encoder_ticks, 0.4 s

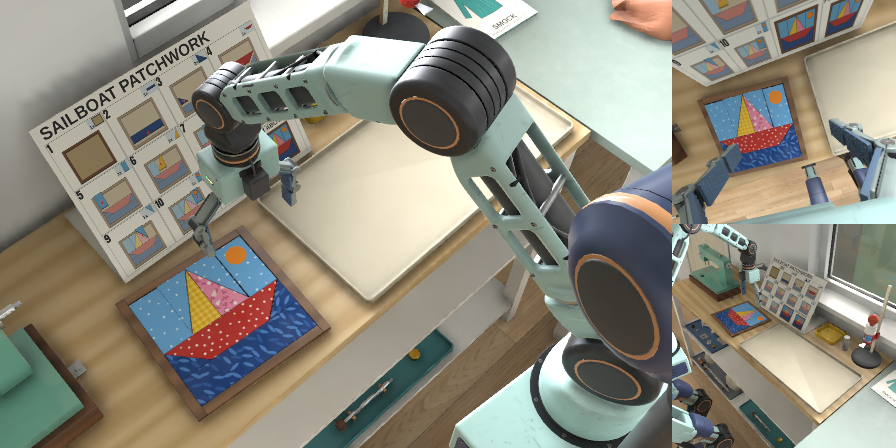R joints -24 36 -5 92 4 52 16, 533 188 161, 0 0 -100, 3 -100 0, 137. Torso joints 346. Base. Camera -101 482 1177, 45 -33 -83, -59 -80 -1
1778,2463,1996,3093,2089,2640,2230,137,346,0,0,2048

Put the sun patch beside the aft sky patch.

1776,2426,1995,3159,2088,2615,2231,138,346,0,0,2048
